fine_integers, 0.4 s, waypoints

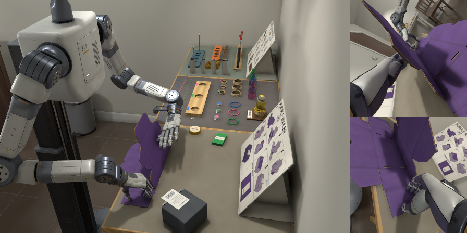R 315 -193 837, 1 0 -100, 71 70 1, 41, tips 15 18 124, 21 74 125, 4 74 125, -12 75 122, -27 77 109. L 407 78 885, 32 -40 -86, 20 92 -35, 29, tips 54 -104 75, 27 -144 97, 5 -154 102, -18 -145 98, -40 -122 85. Base. Camera 675 -1061 1765, -19 83 -53, 98 20 -3
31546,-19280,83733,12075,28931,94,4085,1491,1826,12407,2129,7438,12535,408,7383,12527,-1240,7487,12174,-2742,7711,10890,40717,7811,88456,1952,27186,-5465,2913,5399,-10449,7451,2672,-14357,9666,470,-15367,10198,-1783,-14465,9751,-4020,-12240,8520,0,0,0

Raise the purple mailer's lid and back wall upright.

31464,-19357,82634,11994,28919,258,2565,1412,2360,12366,2032,7362,12541,405,7411,12540,-1245,7530,12173,-2736,7643,10914,37214,3355,86631,1957,27195,-5486,3009,5677,-10336,7448,2672,-14369,9652,482,-15290,10167,-1762,-14409,9808,-4028,-12240,8516,-6,-1,-2
